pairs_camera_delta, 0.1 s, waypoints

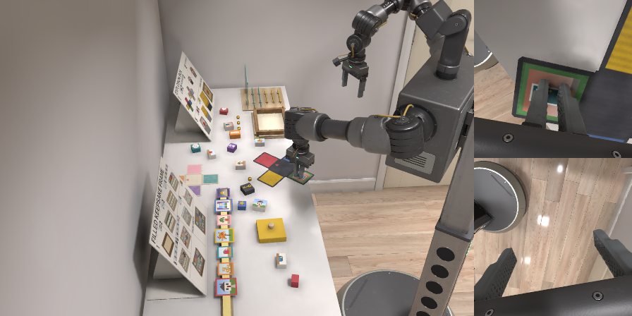R 474 -284 2032, 2 80 60, -45 -53 72, 95. L 258 70 2065, 2 80 60, -77 -37 52, 13. Base. Camera 1321, -2 -80 -60

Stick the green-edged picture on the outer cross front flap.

R: position x=-1 y=+0 z=+0 rotation rx=+0.1 ry=-0.3 rz=-0.3 | L: position x=-1 y=-24 z=-18 rotation rx=+0.2 ry=+0.2 rz=+0.0 | base forward=+0 left=+0 turn_left=-0.1
